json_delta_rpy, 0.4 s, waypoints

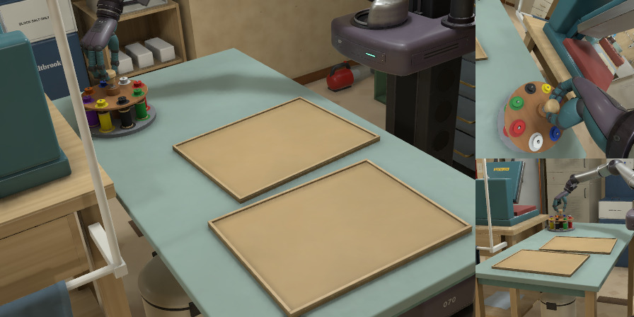R 676 -320 919, 0 0 -100, 85 53 0, 26, tips 14 26 124, 24 66 125, 7 67 125, -10 43 56, -22 42 51. Base. Camera 1058 1156 1501, -38 -77 -51, -87 49 -10

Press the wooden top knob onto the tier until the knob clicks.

{"arm": {"position": {"x": 0.0, "y": 0.2, "z": -16.0}, "grip": 0.10, "thumb": {"thumb_x": 5.1, "thumb_y": 40.6, "thumb_z": -19.0}, "index": {"index_x": -3.1, "index_y": -22.2, "index_z": -8.0}, "middle": {"middle_x": -1.4, "middle_y": -20.4, "middle_z": -9.0}, "ring": {"ring_x": -0.3, "ring_y": -0.5, "ring_z": -0.3}, "little": {"little_x": 0.4, "little_y": 0.0, "little_z": -0.1}}, "base": {"forward": 0.0, "left": 0.2, "turn_left": 0.0}}
